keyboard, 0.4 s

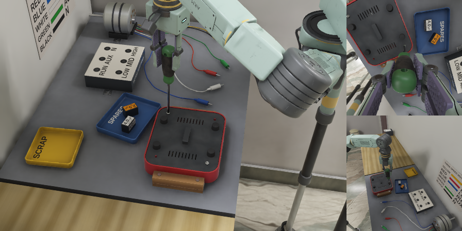R -11 664 906, 0 100 0, -83 0 56, 31. Base. Camera 886, 0 68 73, 100 0 0

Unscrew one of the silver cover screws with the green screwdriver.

> r4 e14 x31
